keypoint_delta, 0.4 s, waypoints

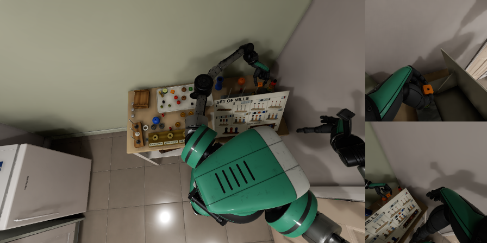R 433 632 216, -32 84 44, 90 13 42, 96, tips 15 -12 123, 21 106 124, 4 106 125, -13 107 122, -28 104 102. L 378 875 564, -3 78 -62, -100 -5 -2, 13, tips 16 -27 124, 15 -67 125, 6 -44 68, -10 -41 61, -22 -40 55. Base. Camera 1070, -9 93 36, 100 9 0

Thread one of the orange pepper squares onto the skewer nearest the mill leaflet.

R500500500t500500500 L500503501513500501487499500t499497499i500503499m500500501r500500500l500500500 B500500500
